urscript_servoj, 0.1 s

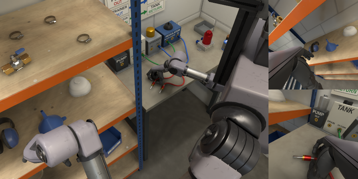R joints -10 12 107 16 -61 28, 435 -297 2, 3 34 -94, 95 -31 -8, 14, tips 15 25 108, 23 66 109, 5 43 74, -11 40 66, -27 37 59. L joints 25 43 128 44 -106 26, 487 386 347, 0 0 -100, -100 0 0, 96, tips 15 12 123, 26 -105 124, 5 -106 125, -16 -106 122, -40 -102 103. Torso joints 638. Base. Camera 117 501 996, 31 -55 -78, -89 -46 -4
servoj([-0.1723, 0.2141, 1.8759, 0.2710, -1.0581, 0.4912]) # right
rq_move(217) # right
set_thumb([0.015, 0.025, 0.108]) # right
set_index([0.023, 0.066, 0.109]) # right
set_middle([0.005, 0.043, 0.074]) # right
set_ring([-0.011, 0.040, 0.066]) # right
set_little([-0.027, 0.037, 0.059]) # right
servoj([0.4345, 0.7509, 2.2317, 0.7653, -1.8481, 0.4494]) # left
rq_move(0) # left
set_thumb([0.015, 0.012, 0.123]) # left
set_index([0.026, -0.105, 0.124]) # left
set_middle([0.005, -0.106, 0.125]) # left
set_ring([-0.016, -0.106, 0.122]) # left
set_little([-0.040, -0.102, 0.103]) # left
set_torso([0.638])
set_base([0.000, 0.000, 0.0000])

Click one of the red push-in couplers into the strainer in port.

servoj([-0.1726, 0.2080, 1.8576, 0.2673, -1.0403, 0.4849]) # right
rq_move(226) # right
set_thumb([0.015, 0.027, 0.108]) # right
set_index([0.023, 0.062, 0.109]) # right
set_middle([0.005, 0.043, 0.075]) # right
set_ring([-0.011, 0.040, 0.067]) # right
servoj([0.4339, 0.7523, 2.2320, 0.7666, -1.8471, 0.4503]) # left
set_base([0.000, 0.000, 0.0004])
